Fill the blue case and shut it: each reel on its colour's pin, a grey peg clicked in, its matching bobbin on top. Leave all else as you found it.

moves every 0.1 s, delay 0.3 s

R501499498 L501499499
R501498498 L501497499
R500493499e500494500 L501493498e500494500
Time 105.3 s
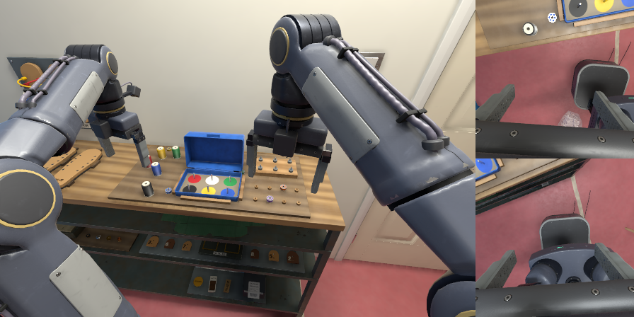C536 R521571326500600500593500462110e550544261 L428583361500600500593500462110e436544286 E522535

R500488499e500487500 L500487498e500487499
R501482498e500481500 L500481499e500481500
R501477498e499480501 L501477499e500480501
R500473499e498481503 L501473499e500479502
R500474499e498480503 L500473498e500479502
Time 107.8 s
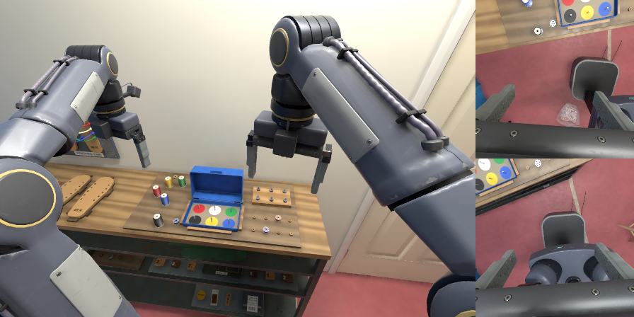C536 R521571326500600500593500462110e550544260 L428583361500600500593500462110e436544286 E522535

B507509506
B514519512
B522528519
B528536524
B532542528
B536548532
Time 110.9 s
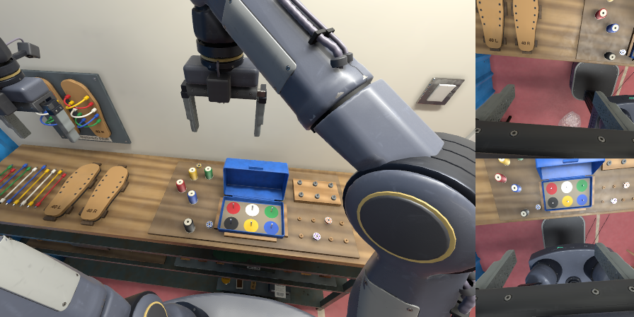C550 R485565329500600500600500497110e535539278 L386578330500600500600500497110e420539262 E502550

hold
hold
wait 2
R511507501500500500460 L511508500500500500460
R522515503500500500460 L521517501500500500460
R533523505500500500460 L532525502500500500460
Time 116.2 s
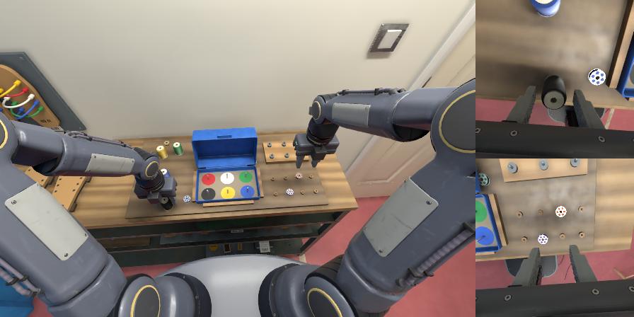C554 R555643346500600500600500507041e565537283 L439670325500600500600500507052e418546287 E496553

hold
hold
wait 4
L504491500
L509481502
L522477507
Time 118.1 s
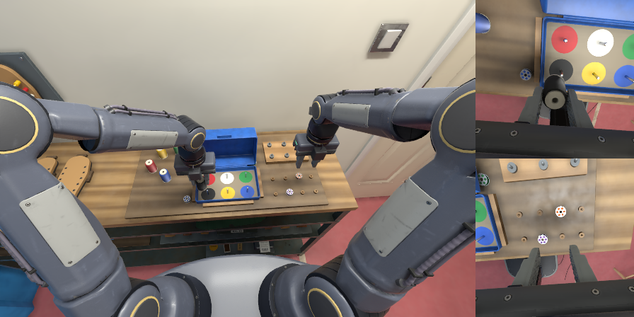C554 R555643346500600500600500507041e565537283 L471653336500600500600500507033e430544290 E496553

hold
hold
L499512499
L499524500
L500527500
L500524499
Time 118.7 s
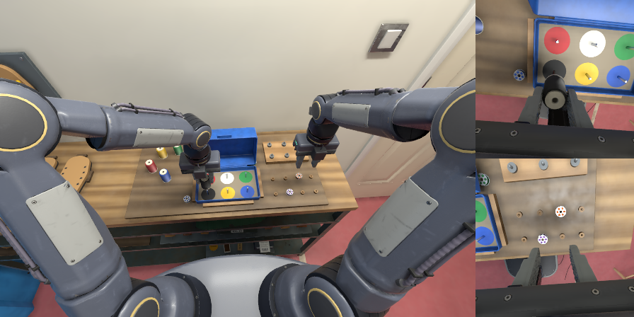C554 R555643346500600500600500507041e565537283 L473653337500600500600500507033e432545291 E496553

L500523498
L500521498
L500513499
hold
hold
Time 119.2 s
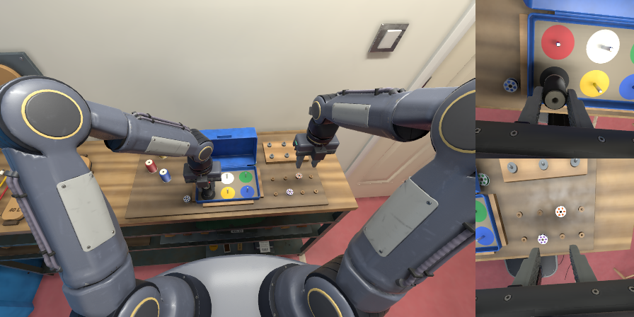C554 R555643346500600500600500507041e565537283 L473667337500600500600500507033e435550299 E496553

L500500499500500500514
hold
hold
hold
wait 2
L499497499
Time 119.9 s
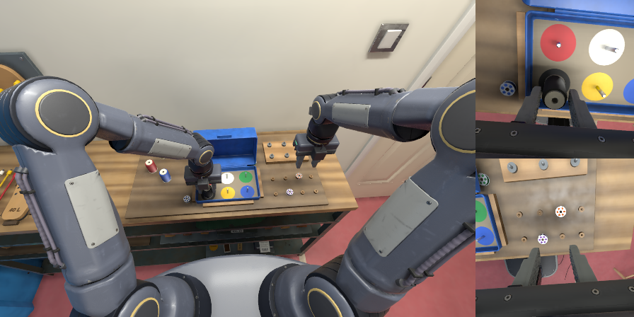C554 R555643346500600500600500507041e565537283 L473669337500600500600500507045e436551302 E496553

L499487499
L498475500500500500505
L492467504
L482465510
L470478517
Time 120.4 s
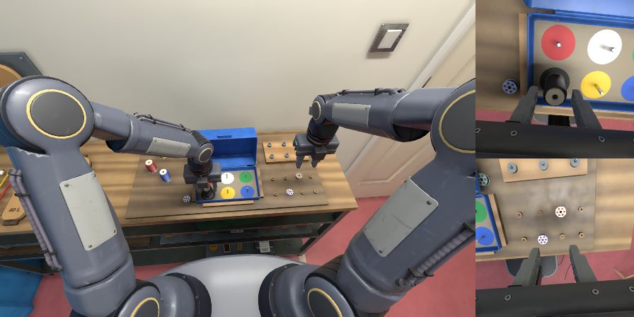C554 R555643345500600500600500507041e565537283 L473664337500600500600500507047e435549298 E496553

L459492524
L455500526
L454501525
L453503518
L452506512
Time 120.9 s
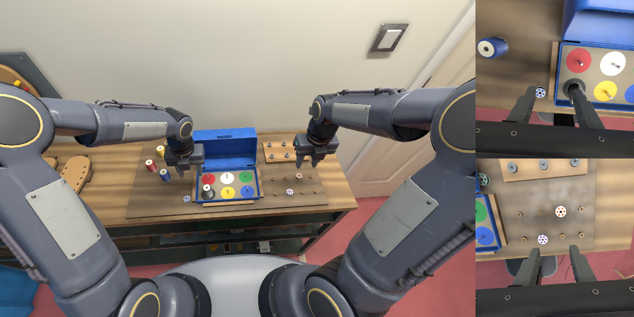C554 R555643346500600500600500507041e565537283 L456654347500600499600500507052e425548293 E496553

L459508505e482508499
L470506502
L484503500
hold
hold
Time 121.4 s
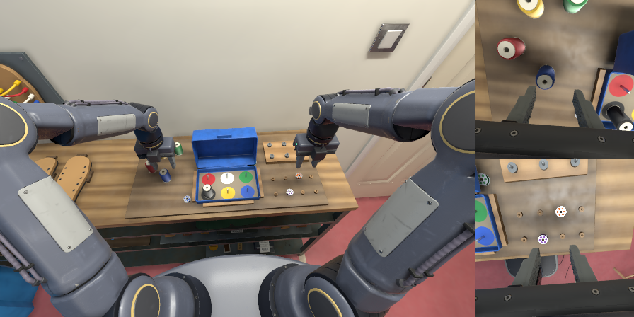C554 R555642345500600500600500507041e565537283 L433657354500600499600500507052e416552293 E496553

hold
hold
hold
L500506499
L500513499
L500520499
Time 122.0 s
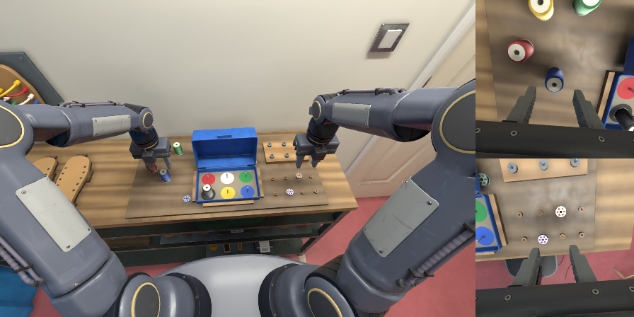C554 R555642345500600500600500507041e565537283 L432658354500600500600500507052e416552293 E496553

L500523499
L500521499
L500516499
L500508499
hold
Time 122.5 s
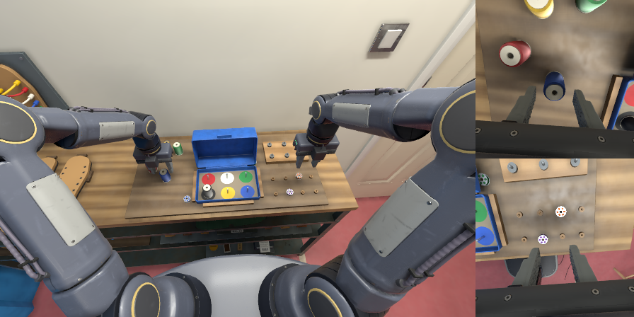C554 R555642345500600500600500507041e565537283 L432666354500600500600500507052e416555297 E496553

hold
L501499499501500500460
L501499499501500500460
L500499499500500500460
hold
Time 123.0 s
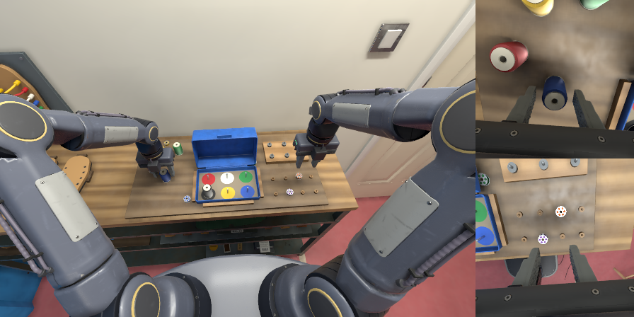C554 R555642345500600500600500507041e565537283 L432670354500600500600500507052e416557300 E496553

L500499499500500500460
L500499499500500500466
hold
hold
hold
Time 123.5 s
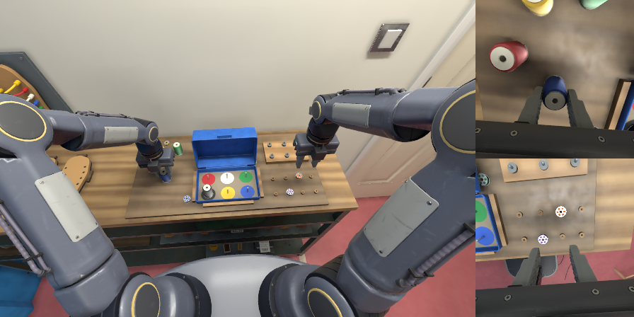C554 R555642345500600500600500507041e565537283 L432670354500600500600500507033e416557299 E496553

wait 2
L501488499
L504477499
L515470499
L528471498
L540479496
L547490493
L549495491
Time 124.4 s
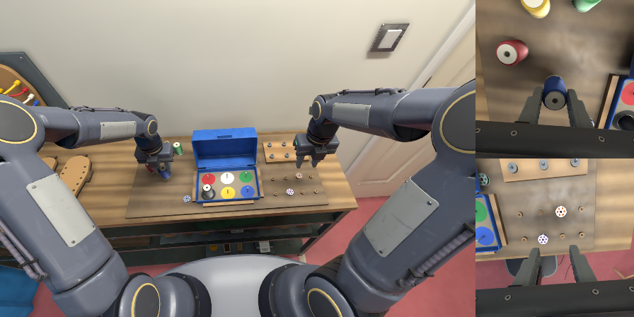C554 R555642345500600500600500507041e565537283 L435662354500600500600500507033e417553296 E496553

L548496490
L549495489
L548495489e519499506
L549495488e520500507
L548495488
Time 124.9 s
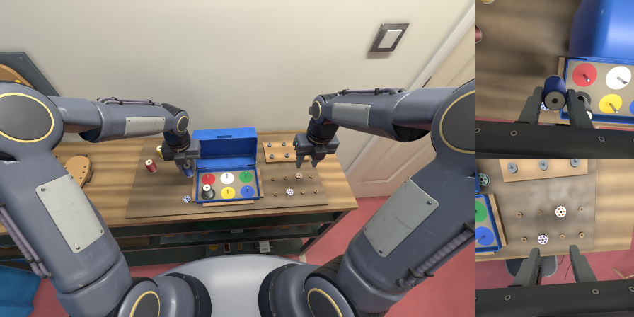C554 R555642345500600500600500507041e565537283 L462656350500600500600500507033e430549297 E496553

L548494488
L547495489
L548495489
L547496489
L538499490
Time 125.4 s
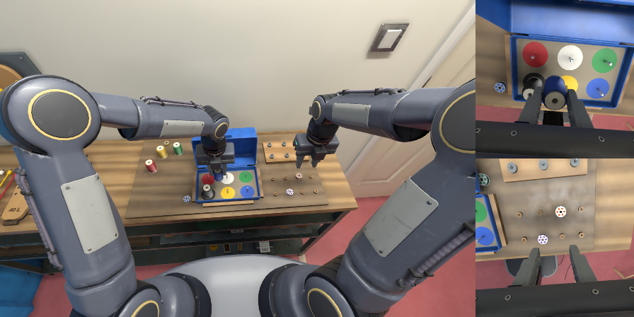C554 R555643345500600500600500507041e565537283 L486653344500600500600500507033e440549300 E496553

L527502493
L514501496
hold
hold
hold
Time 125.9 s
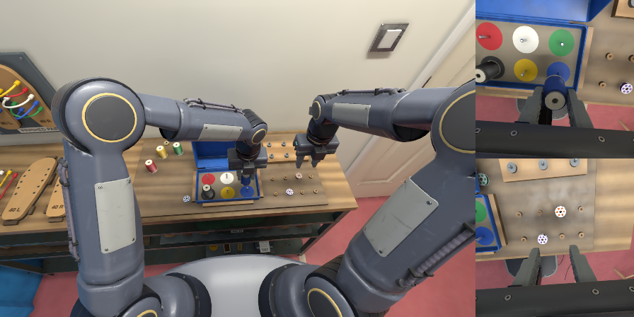C554 R555643345500600500600500507041e564537283 L509653339500600500600500507033e455551302 E496553

hold
hold
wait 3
L499512499
L498524499
L498527499
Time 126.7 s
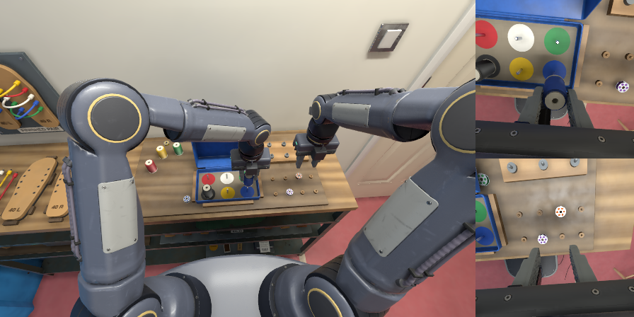C554 R555643346500600500600500507041e564537283 L509653339500600500600500507033e455551302 E496553

L499524499
L500522499
L499521499e505511510
L499513499e502507507
Le500503503
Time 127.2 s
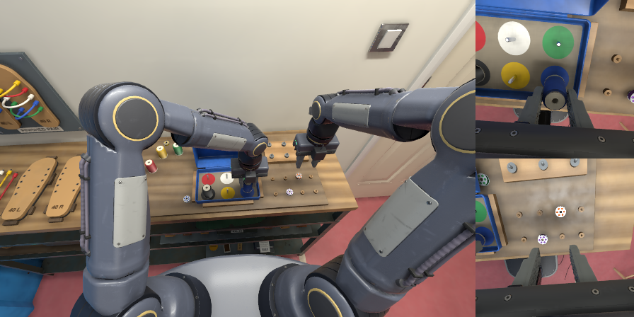C554 R555643346500600500600500507041e564537283 L509665339500600500600500507033e458555306 E496553

hold
hold
L500499499500500500514
hold
hold
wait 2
